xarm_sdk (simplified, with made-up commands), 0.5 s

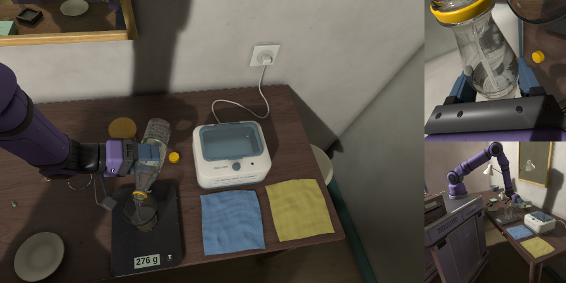R 339 -688 139, -54 -75 -37, 27 26 -93, 62. Camera 61 -540 739, 29 -42 -86, -75 -66 7
arm.set_servo_cartesian([338.6, -688.0, 138.9, -112.0, 3.7, 142.8])
arm.set_gripper_position(563)

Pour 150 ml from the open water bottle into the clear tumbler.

arm.set_servo_cartesian([339.2, -688.3, 140.9, -111.5, 4.7, 142.8])
arm.set_gripper_position(546)
